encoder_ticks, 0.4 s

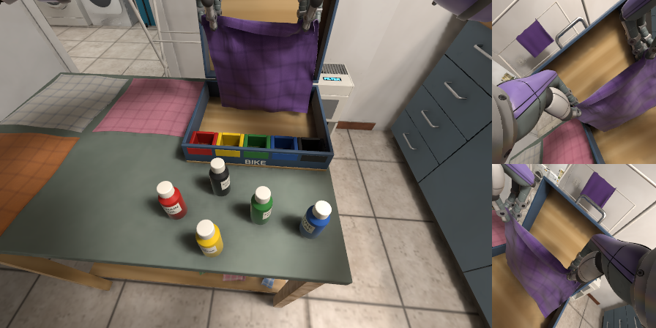R joints 126 29 -70 80 63 -72 34, 686 -68 238, 17 6 -98, 94 30 18, 0, tips 15 37 126, 20 52 126, 4 51 126, -13 47 122. L joints 131 35 -77 87 61 -75 49, 673 114 238, 17 -2 -99, -98 8 -17, 0, tips 15 -36 125, 21 -51 126, 5 -50 125, -12 -47 121. Torso joints 318. Base. Head 5 52. Camera 190 7 391, 61 5 -79, 9 -100 0
3483,2373,1256,2962,2763,1234,2429,0,15,37,126,20,52,126,4,51,126,-13,47,122,3540,2441,1168,3039,2741,1193,2600,0,15,-36,125,21,-51,126,5,-50,125,-12,-47,121,318,0,0,2048,2105,2639

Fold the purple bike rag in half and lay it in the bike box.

3482,2348,1255,2910,2746,1253,2418,0,17,60,117,19,37,121,4,44,123,-13,47,122,3553,2420,1178,2981,2750,1205,2555,0,17,-57,117,20,-38,121,5,-45,123,-12,-48,121,318,0,0,2048,2106,2639
